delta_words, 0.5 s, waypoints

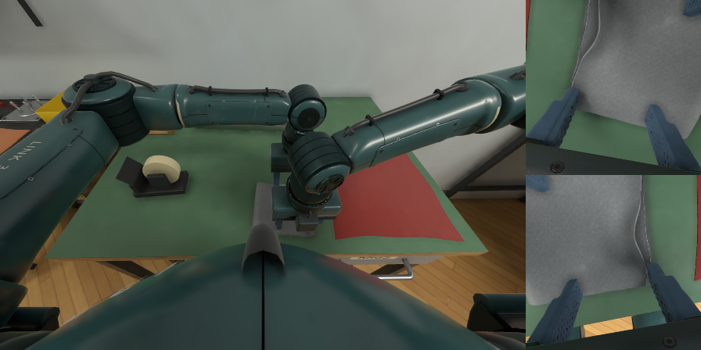R 74 379 183, 2 100 9, 100 -3 1, 66. L 74 381 284, 1 100 -5, -100 1 0, 67. Base. Head 0 50. Camera 1229, 0 77 64, 100 0 0

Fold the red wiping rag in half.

R right 27 up 31 away 26 tipnear 2 ccw 13 tipright 1 close 7 L left 55 up 31 away 32 ccw 16 tipleft 1 close 8 B500500500 E501500
